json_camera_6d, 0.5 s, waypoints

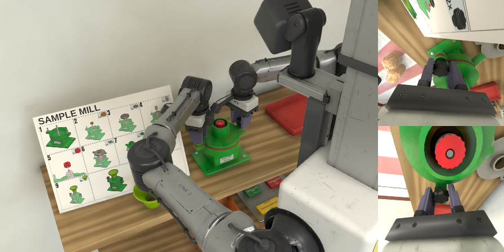R 170 -19 1412, 5 77 64, -67 -45 59, 31. L 30 28 1365, 5 77 64, 31 -62 72, 31. Base. Camera 1026, -5 -77 -64
{"right": {"position": [0.170, -0.019, 1.412], "rotation": [-0.737, 0.457, -0.497, -0.674, -0.449, 0.587], "gripper": 0.031}, "left": {"position": [0.030, 0.028, 1.365], "rotation": [-0.951, -0.161, 0.265, 0.306, -0.618, 0.724], "gripper": 0.031}, "base": [0.000, 0.000, 0.000]}

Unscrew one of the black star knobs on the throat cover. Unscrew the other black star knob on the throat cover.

{"right": {"position": [0.170, -0.019, 1.413], "rotation": [-0.737, 0.458, -0.497, -0.674, -0.442, 0.592], "gripper": 0.046}, "left": {"position": [0.030, 0.028, 1.366], "rotation": [-0.951, -0.161, 0.265, 0.306, -0.618, 0.724], "gripper": 0.046}, "base": [0.000, 0.000, 0.000]}
